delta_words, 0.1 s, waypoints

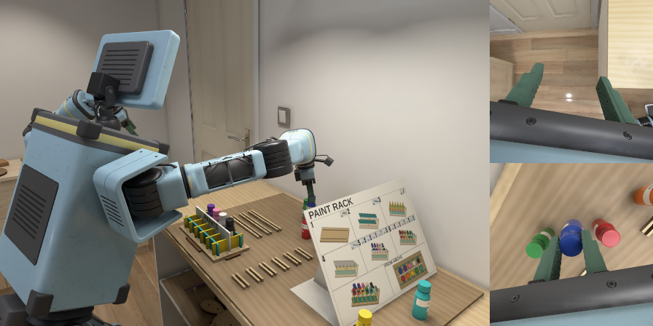R 239 504 1149, 21 98 -3, -13 0 -99, 27. L -489 312 1454, 38 82 43, 38 29 -88, 70. Base. Camera 651, 0 30 95, 100 1 0

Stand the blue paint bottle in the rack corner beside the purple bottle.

R left 40 up 15 away 21 ccw 1 close 26 L right 0 tipaway 0 B500500500
